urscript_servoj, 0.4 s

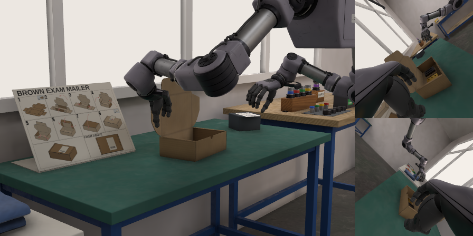R joints -3 24 121 83 -84 -69, 383 -162 961, 17 42 -89, -3 91 42, 42, tips 15 19 125, 23 75 126, 5 76 126, -13 75 122, -34 76 109. L joints -5 53 109 99 -60 -64, 437 329 967, 22 -28 -94, -35 87 -34, 58, tips 15 -10 124, 24 -83 126, 5 -83 125, -14 -83 122, -36 -83 110. Torso joints 529. Base. Camera -708 1384 1221, 70 -69 -16, -70 -71 0
servoj([-0.0603, 0.4241, 2.1147, 1.4506, -1.4707, -1.2109]) # right
rq_move(144) # right
set_thumb([0.015, 0.019, 0.125]) # right
set_index([0.023, 0.075, 0.126]) # right
set_middle([0.005, 0.076, 0.126]) # right
set_ring([-0.013, 0.075, 0.122]) # right
set_little([-0.034, 0.076, 0.109]) # right
servoj([-0.0886, 0.9291, 1.9047, 1.7330, -1.0452, -1.1217]) # left
rq_move(101) # left
set_thumb([0.015, -0.010, 0.124]) # left
set_index([0.024, -0.083, 0.126]) # left
set_middle([0.005, -0.083, 0.125]) # left
set_ring([-0.014, -0.083, 0.122]) # left
set_little([-0.036, -0.083, 0.110]) # left
set_torso([0.529])
set_base([0.000, 0.000, 0.0000])

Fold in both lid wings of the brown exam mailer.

servoj([-0.0660, 0.4328, 2.1182, 1.4564, -1.4658, -1.2099]) # right
set_thumb([0.015, 0.018, 0.125]) # right
set_ring([-0.013, 0.076, 0.122]) # right
servoj([-0.0944, 0.9284, 1.9095, 1.7313, -1.0427, -1.1195]) # left
rq_move(100) # left
set_index([0.024, -0.084, 0.126]) # left
set_base([0.053, 0.015, 0.1822])
